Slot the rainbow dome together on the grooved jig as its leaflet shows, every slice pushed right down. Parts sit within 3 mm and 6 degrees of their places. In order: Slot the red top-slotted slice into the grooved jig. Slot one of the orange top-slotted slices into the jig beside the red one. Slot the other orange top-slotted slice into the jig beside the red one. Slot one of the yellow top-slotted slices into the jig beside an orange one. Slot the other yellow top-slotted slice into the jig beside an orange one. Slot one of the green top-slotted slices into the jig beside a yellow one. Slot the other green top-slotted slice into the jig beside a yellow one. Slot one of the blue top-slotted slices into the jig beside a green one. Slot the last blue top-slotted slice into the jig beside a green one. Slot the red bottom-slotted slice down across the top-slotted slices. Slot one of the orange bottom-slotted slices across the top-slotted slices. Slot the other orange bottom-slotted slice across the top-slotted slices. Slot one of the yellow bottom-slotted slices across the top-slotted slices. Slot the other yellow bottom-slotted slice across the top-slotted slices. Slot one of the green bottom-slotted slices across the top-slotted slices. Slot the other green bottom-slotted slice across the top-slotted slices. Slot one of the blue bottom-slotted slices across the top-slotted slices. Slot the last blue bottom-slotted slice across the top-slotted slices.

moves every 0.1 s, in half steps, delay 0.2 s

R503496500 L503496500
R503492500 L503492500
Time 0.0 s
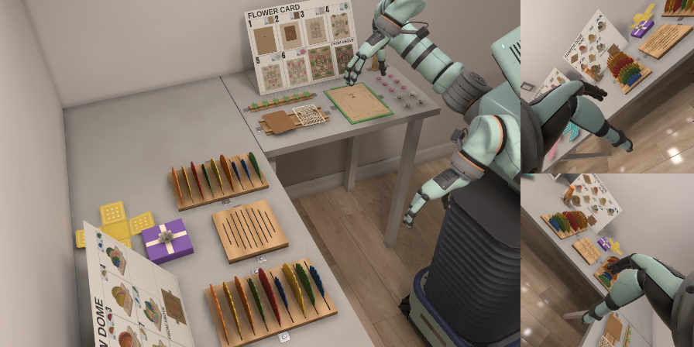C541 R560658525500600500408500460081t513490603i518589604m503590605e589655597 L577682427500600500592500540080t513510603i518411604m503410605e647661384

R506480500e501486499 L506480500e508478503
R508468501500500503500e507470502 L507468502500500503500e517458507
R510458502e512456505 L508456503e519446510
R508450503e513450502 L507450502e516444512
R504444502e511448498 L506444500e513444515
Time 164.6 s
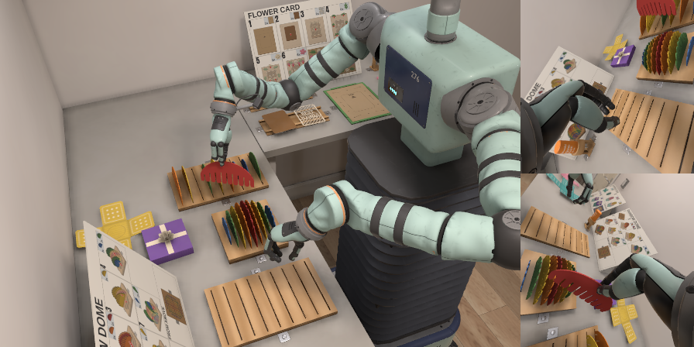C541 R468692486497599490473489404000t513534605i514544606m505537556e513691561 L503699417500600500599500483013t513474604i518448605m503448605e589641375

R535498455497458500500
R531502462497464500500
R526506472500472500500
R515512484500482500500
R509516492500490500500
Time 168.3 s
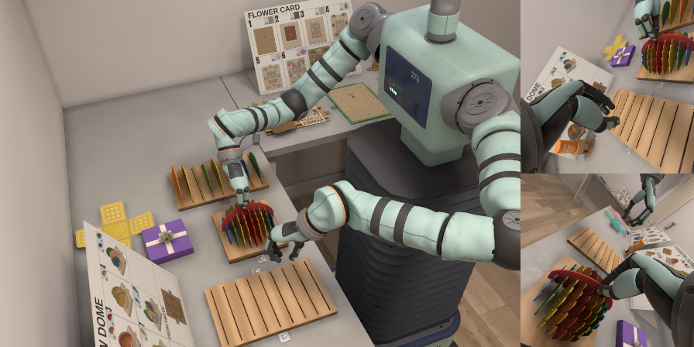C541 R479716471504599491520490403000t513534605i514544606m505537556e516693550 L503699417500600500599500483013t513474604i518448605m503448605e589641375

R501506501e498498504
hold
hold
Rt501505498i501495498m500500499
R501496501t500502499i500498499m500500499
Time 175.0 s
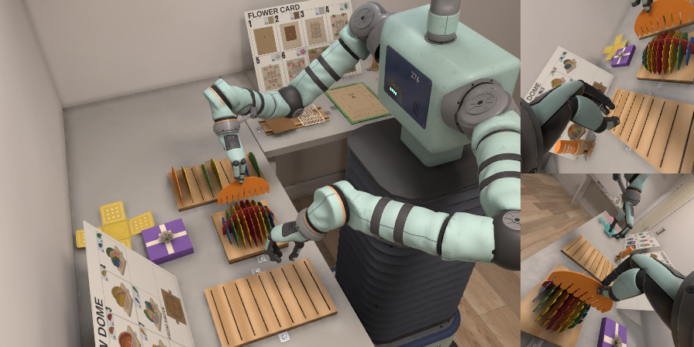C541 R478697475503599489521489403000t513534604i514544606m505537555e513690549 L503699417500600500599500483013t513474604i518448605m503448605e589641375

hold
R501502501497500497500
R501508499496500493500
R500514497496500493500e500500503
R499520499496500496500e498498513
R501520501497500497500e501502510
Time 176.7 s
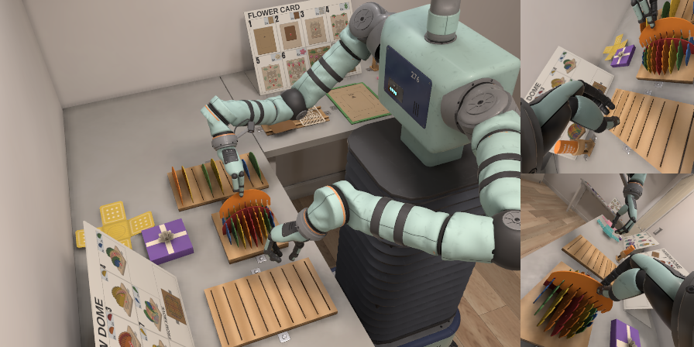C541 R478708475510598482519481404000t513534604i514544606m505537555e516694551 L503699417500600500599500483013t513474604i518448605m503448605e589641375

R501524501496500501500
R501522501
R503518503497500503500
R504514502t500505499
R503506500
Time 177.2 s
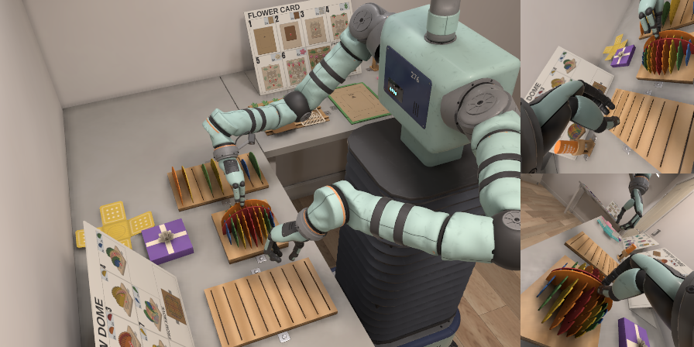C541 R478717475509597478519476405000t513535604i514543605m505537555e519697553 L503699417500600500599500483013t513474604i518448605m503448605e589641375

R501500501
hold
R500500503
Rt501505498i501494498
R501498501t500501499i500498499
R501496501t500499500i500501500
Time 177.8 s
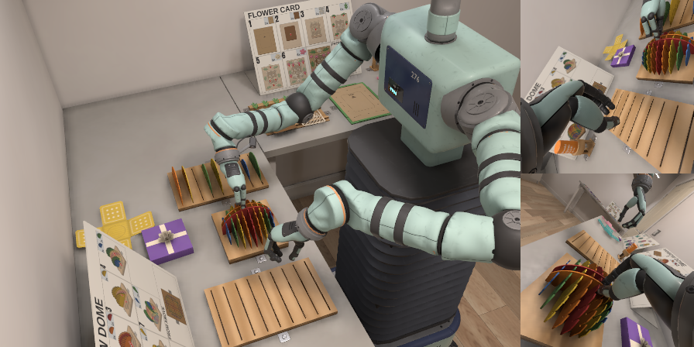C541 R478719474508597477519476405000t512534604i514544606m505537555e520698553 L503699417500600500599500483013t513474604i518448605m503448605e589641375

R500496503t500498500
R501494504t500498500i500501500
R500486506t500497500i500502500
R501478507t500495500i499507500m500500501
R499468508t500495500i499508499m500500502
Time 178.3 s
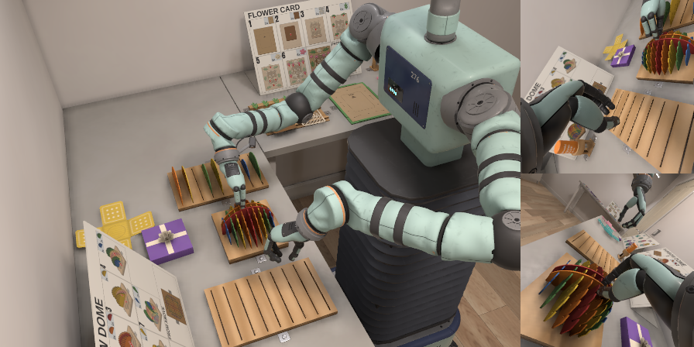C541 R478719475508597477519476405000t512532604i514546606m505537555e520698553 L503699417500600500599500483013t513474604i518448605m503448605e589641375

R496462511500502500500i499506499
R482466522501516499500t501498500i500502500m500500502
R470472532501530499500i500499500m500500502
R456482541503542497500
R449492545504550499500m500500502e509508522
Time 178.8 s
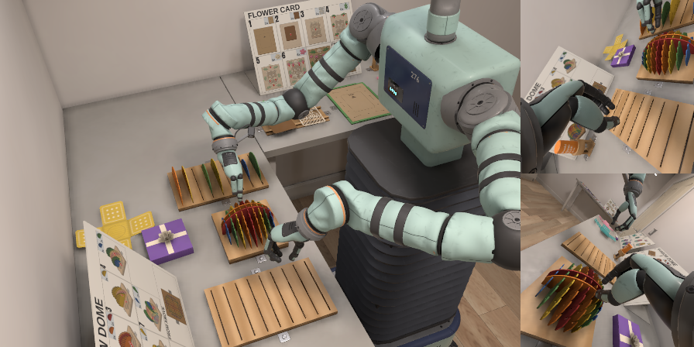C541 R475711477507597477514476404006t512527604i513554605m505537557e517696556 L503699417500600500599500483013t513474604i518448605m503448605e589641375

R448498546504552499500e512510516
R448500546504552499500m500500502
R446498545506554500500m500500502
R446498545507554499500
R446498548506554498500m500500502
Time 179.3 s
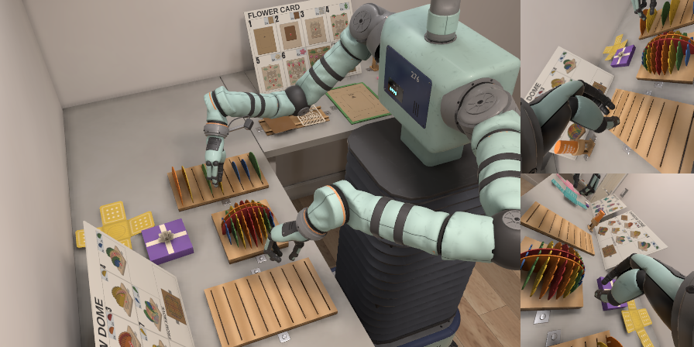C541 R461709489499598479469480407005t513527604i513552605m506536560e519698563 L503699417500600500599500483013t513474604i518448605m503448605e589641375

R445498546504554499500
R446498545506552500500
R446496545507552499500
R446498545507554499500e491492478
R448500543506554500500
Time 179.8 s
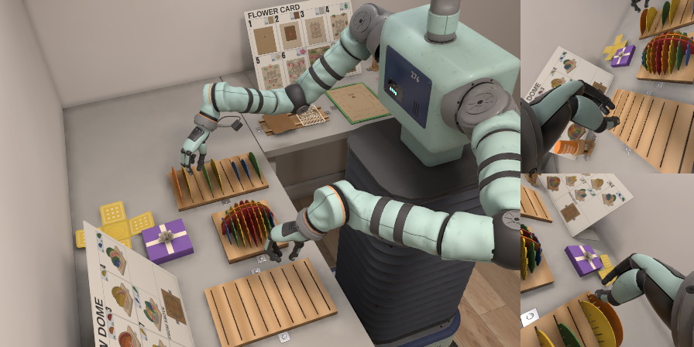C541 R445710502493599487427486433005t513527604i513552605m506536562e519697564 L503699417500600500599500483013t513474604i518448605m503448605e589641375

R452508540506548500500
R458520534506542500500
R473538524504528499500
R488550513503514500500
R497542505501506501500
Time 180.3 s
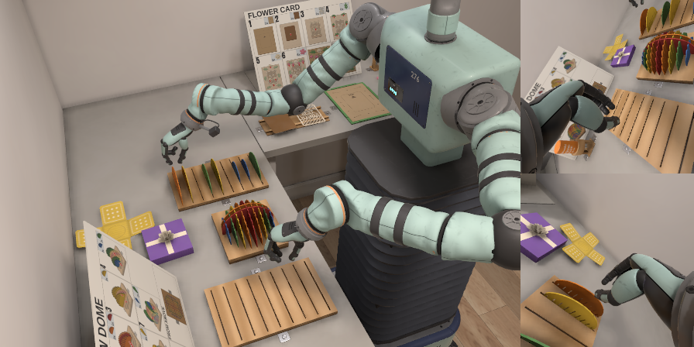C541 R430712513490599496404489474005t513527604i513552605m506536563e516695559 L503699417500600500599500483013t513474604i518448605m503448605e589641375

R501528501501502501500
R501514501
hold
hold
hold
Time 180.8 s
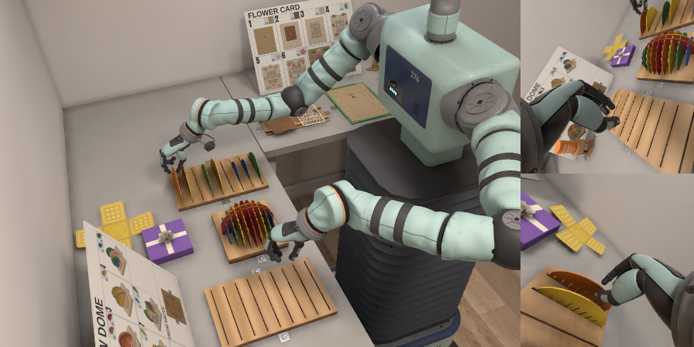C541 R428722515490599498403490480005t513527604i513552605m506536563e517696559 L503699417500600500599500483013t513474604i518448605m503448605e589641375

Rt500504500i501496500
hold
Rt500504500i500496500
Rt500504500i500496500
Rt500504500i500496500
Rt500504500i501495500
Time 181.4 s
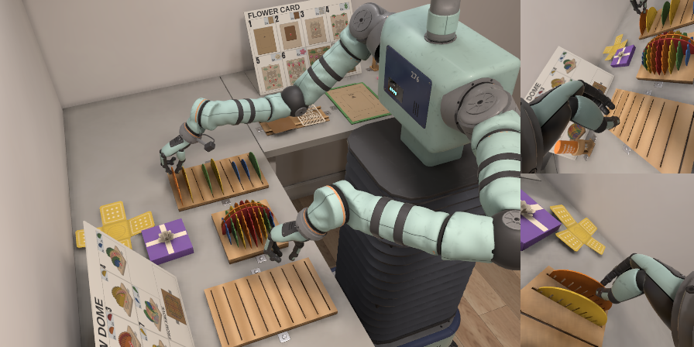C541 R428722514490599498403490480000t513530604i513548605m506536563e517696559 L503699417500600500599500483013t513474604i518448605m503448605e589641375

Rt500504500i501496500
Rt500502499
Rt500505498i501494497m500500498
Rm500500497
R503490503t501508498i501493498
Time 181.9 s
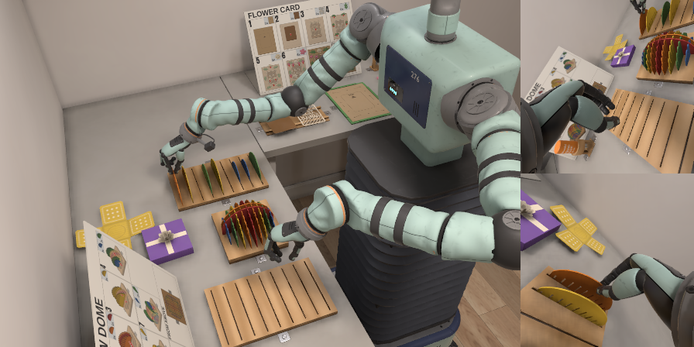C541 R428722514490599498403490480000t513533605i514545606m506536563e517696559 L503699417500600500599500483013t513474604i518448605m503448605e589641375

R503476503m500500497
R501454501m500500497
R503432500i501492497
R506410498500498500500m500500497
R510392494500494500500
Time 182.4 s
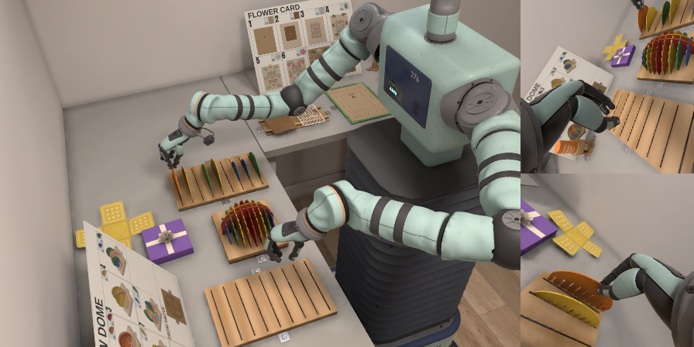C541 R428715515490599498403490480000t513534605i514544606m506537558e516695558 L503699417500600500599500483013t513474604i518448605m503448605e589641375

R525404480500480500500
R545438460500462500500
R558468448499450499500
R563486444499446499500
R563496444500446500500
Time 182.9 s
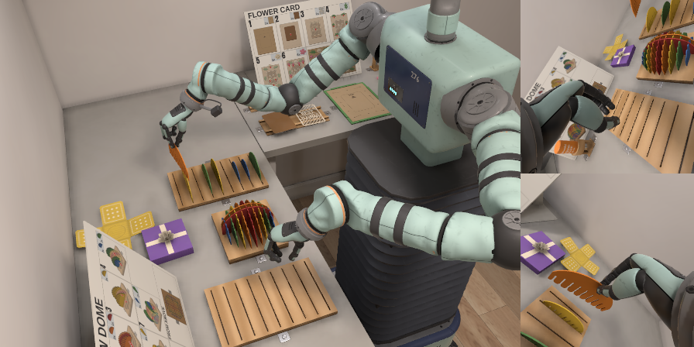C541 R436694508490599495409489460000t513534605i514544606m506537555e513691554 L503699417500600500599500483013t513474604i518448605m503448605e589641375

R563498444499446499500
R563498444499446499500
R561500446499446499500
R563500444499446499500
R563498444499446499500e489488496
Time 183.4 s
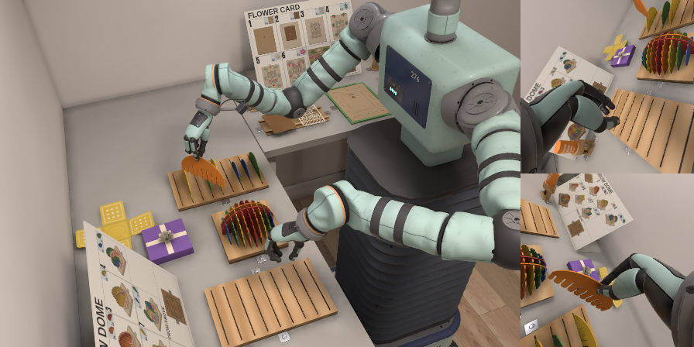C541 R453693492493599491440489420000t513534605i514544606m506537555e515693553 L503699417500600500599500483013t513474604i518448605m503448605e589641375

R563498444499446499500e483482502
R563498444499446499500
R558498448499448499500
R555498451499452499500e486480481
R549502459499460499500e485480486
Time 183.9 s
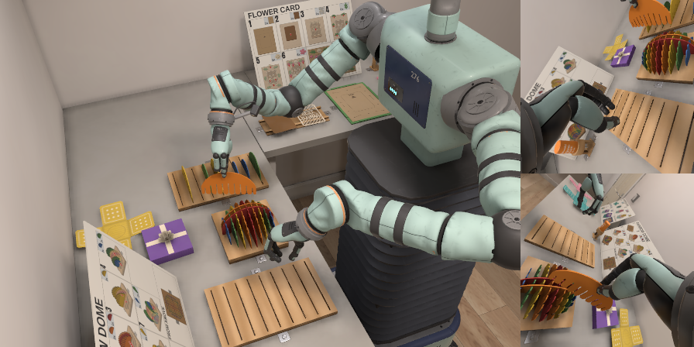C541 R470693476498599489487489401000t513534605i514544606m506537555e513691550 L503699417500600500599500483013t513474604i518448605m503448605e589641375

R539504468499466499500
R528510478499476499500
R518516487499486499500e500498494
R509512495499494499500e499500501
R504504502e499500501
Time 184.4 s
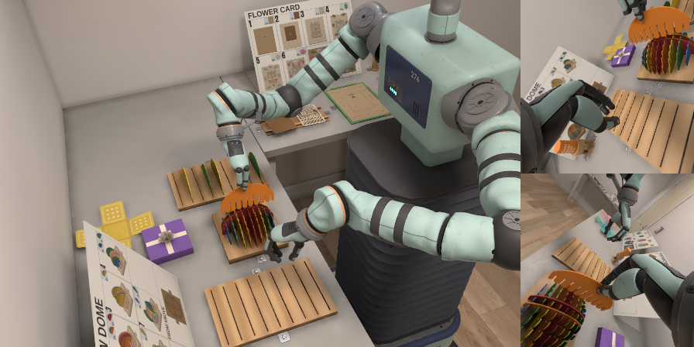C541 R481696466503599489519489402000t513534605i514544606m506537555e511687546 L503699416500600500599500483013t513474604i518448605m503448605e589641375

hold
hold
hold
R500512506503500500500t502507498m500501500
R498524510
R497524508
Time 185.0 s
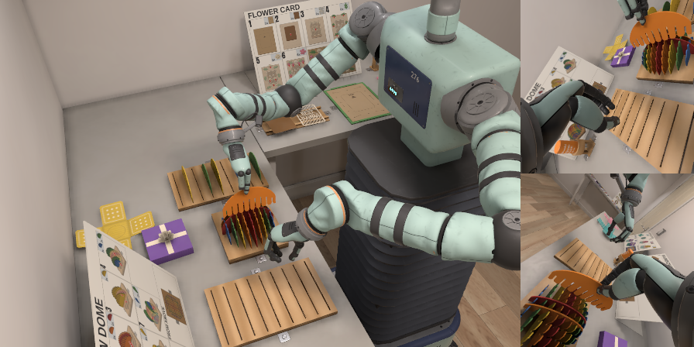C541 R481697466503599489520488403000t513534605i514544606m506537555e511687546 L503699417500600500599500483013t513474604i518448605m503448605e589641375

R500520506
R503510503
R503500503501500501500
hold
hold
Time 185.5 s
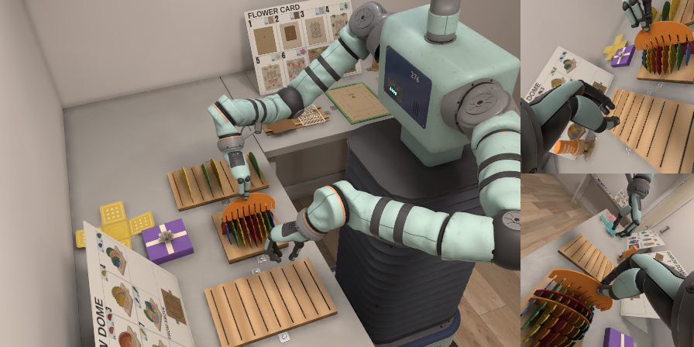C541 R481703467503599490520489403000t513534605i514544606m506537555e513690547 L503699417500600500599500483013t513474604i518448605m503448605e589641375

R500510500503500500500e496496501
R501524499506500500500e491492505
R501530499508500503500
R500532500510500505500
R503524500511500504500
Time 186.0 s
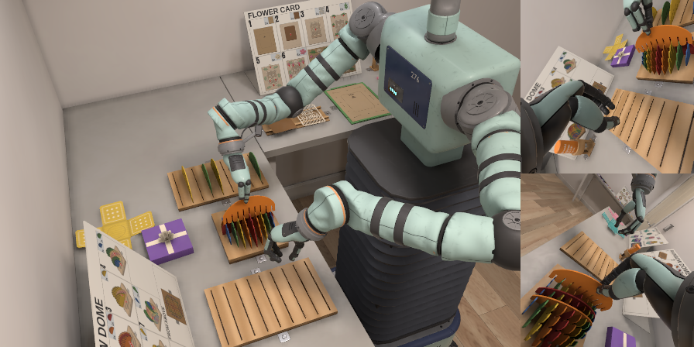C541 R481706467503600493520493402000t513534605i514544606m506537555e512689548 L503699417500600500599500483013t513474604i518448605m503448605e589641375

R501514501511500504500
R501512501508500503500
R501512501508500503500
R503510503508500503500
R504510502508500503500
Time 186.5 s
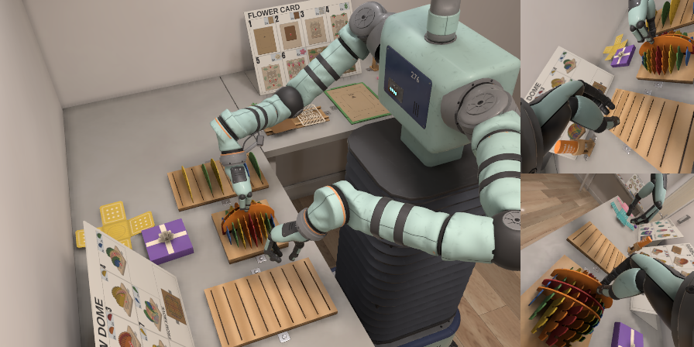C541 R481713467499600503520503402000t513534605i514544606m506537555e512688546 L503699416500600500599500483013t513474604i518448605m503448605e589641375

R503512500508500503500
R501512501508500503500e493490498
R501512504505500503500e490488504
R501510504504500502500t502508497i500494498e493492501
R500504503e496494498
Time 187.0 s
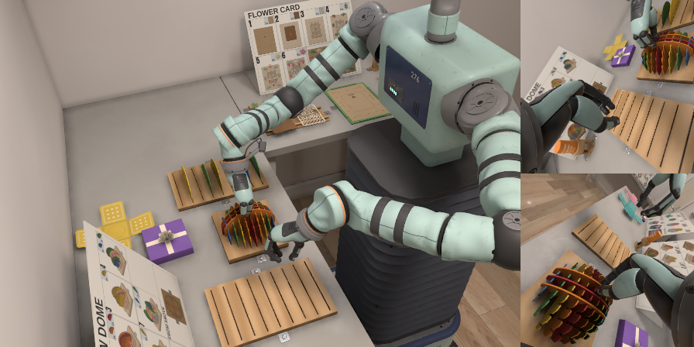C541 R481717467496599511520512403000t513534605i514544606m506537555e511687545 L503699416500600500599500483013t513474604i518448605m503448605e589641375

hold
hold
hold
Rt501504499i500497499
R503496503t500501500i500501500
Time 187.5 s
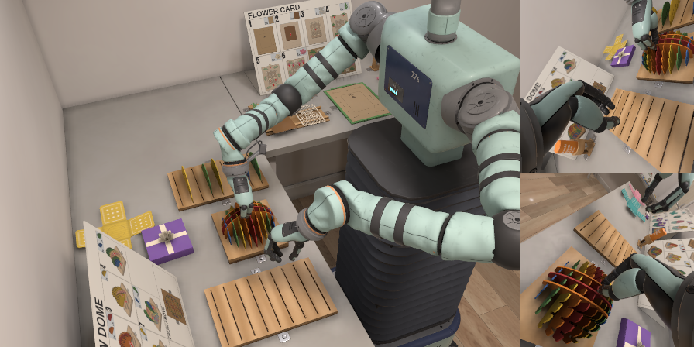C541 R481719467495599513520514403000t514534605i514544606m506537555e510686545 L503699417500600500599500483013t513474604i518448605m503448605e589641375

Rt500499500
R501494501t500498500i500502500
R501486499i500502500
R503478497t500497500i499503500
R503468497t500494500i499506500m500500502
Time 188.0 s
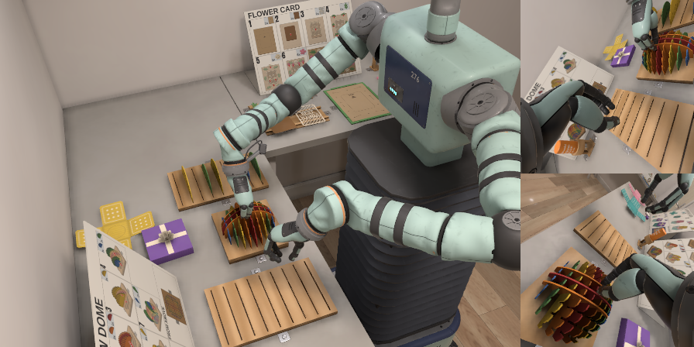C541 R481718467495599513520514403000t513532605i514546606m506537555e510686545 L503699417500600500599500483013t513474604i518448605m503448605e589641375

R501462501500502500500
R496464520499516501500t500497500m500498504
R488472540494532502500m500499504
R478484560493544504500m500500504
R473494569493550504500m500500502
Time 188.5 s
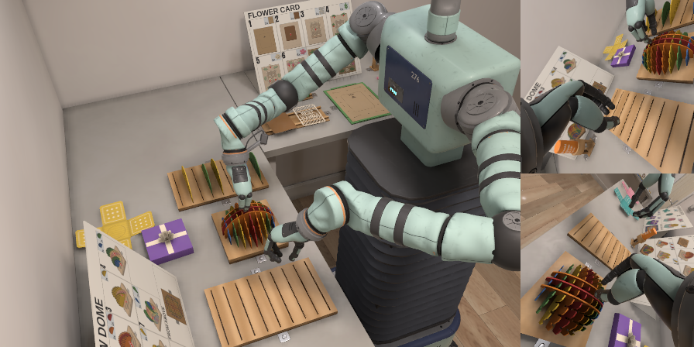C541 R480710469496599513511513401005t513527605i513552606m506536559e508683547 L503699416500600500599500483013t513474604i518448605m503448605e589641375

R473498572493552504500m499500502e520528562
R474498571493552504500e523528557
R474498571493552504500
R473498572493552504500
R474498573493552504500
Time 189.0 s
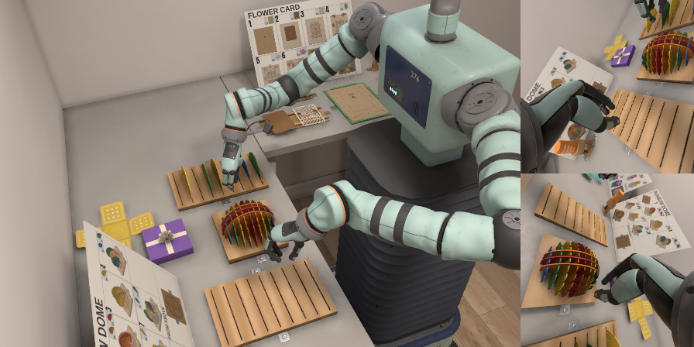C541 R472709487497600507463505407005t513526605i513553606m505536562e512690565 L503699417500600500599500483013t513474604i518448605m503448605e589641375

R476500572494552505500
R474498571493552507500
R474498571491552505500e530520525
R474498571493552504500
R474502568494552505500
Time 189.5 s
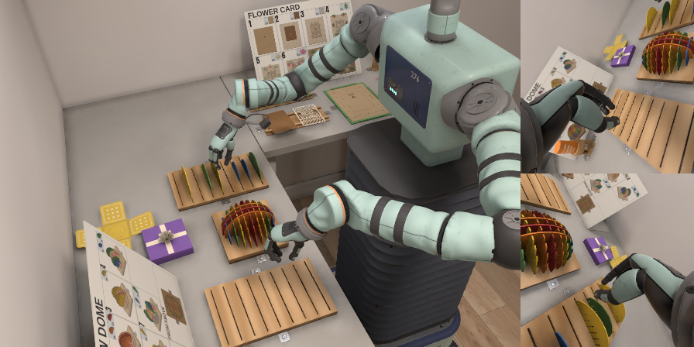C541 R464709507494600500422496437006t513526605i513553606m505536562e519695578 L503699417500600500599500483013t513474604i518448605m503448605e589641375

R478514562496548504500
R481528554496540504500
R488544535497526503500
R495554515499512501500
R500544506501504501500
